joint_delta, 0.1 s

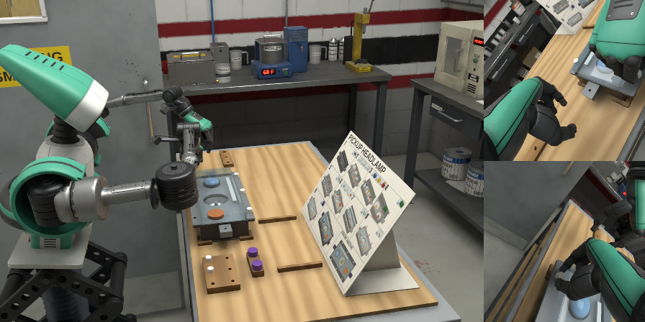R joints 103 11 -87 97 94 -56 -2, 390 185 103, 2 1 -100, 4 100 1, 4, tips 15 33 124, 16 59 125, 7 45 62, -10 43 56, -22 42 51. L joints 76 94 -53 122 98 -62 0, 449 318 137, 1 0 -100, -87 49 -1, 22, tips 15 -21 124, 15 -73 125, 6 -43 74, -10 -40 66, -21 -39 59. Torso joints 209. Base. Camera 348 -1269 773, 14 91 -40, 99 -17 -3

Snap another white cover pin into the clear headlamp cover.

R499499498500499501500496t500508498i501492498m500500500r500500500l501500500 L500500500499500500500501t500500500i500500500m500500500r500500500l500500500 B500500500
